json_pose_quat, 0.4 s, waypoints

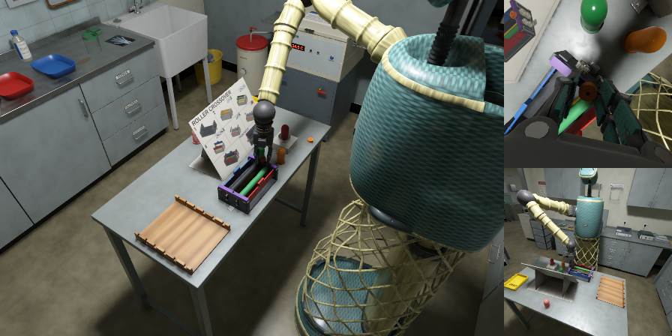R 548 -70 104, -1 1 -100, -96 -27 0, 36. Base. Camera 134 951 1105, 30 -65 -70, -91 -42 0
{"arm": {"position": [0.548, -0.070, 0.104], "rotation": [0.001, -0.798, 0.603, 0.005], "gripper": 0.036}, "base": [0.000, 0.000, 0.000]}

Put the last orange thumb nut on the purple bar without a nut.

{"arm": {"position": [0.548, -0.071, 0.122], "rotation": [0.000, -0.799, 0.601, 0.003]}, "base": [0.000, 0.000, 0.001]}
